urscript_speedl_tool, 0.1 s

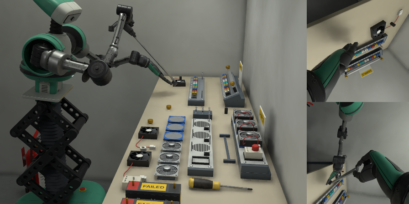R -109 274 1987, 49 73 49, -57 -16 81, 4, tips 16 33 124, 16 60 125, 7 45 63, -10 43 56, -22 42 51. L 92 483 2164, 95 -21 23, -20 -98 -4, 29, tips 55 -104 74, 27 -143 97, 4 -152 104, -17 -145 98, -40 -123 85. Base. Camera 1509, 0 31 95, 100 1 0

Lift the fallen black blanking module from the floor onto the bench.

speedl(in_tool([0.000, 0.000, 0.000, 0.00, 0.00, 0.00]), a=5) # right
rq_move(255) # right
set_thumb([0.000, 0.000, 0.000]) # right
set_index([0.000, 0.000, 0.000]) # right
set_middle([0.000, 0.000, 0.000]) # right
set_ring([0.000, 0.000, 0.000]) # right
set_little([0.000, 0.000, 0.000]) # right
speedl(in_tool([0.000, 0.000, 0.000, 0.00, 0.00, 0.00]), a=5) # left
rq_move(174) # left
set_thumb([0.000, 0.000, 0.000]) # left
set_index([0.000, 0.000, 0.000]) # left
set_middle([0.000, 0.000, 0.000]) # left
set_ring([0.000, 0.000, 0.000]) # left
set_little([0.000, 0.000, 0.000]) # left
set_base([0.016, -0.010, -0.14])
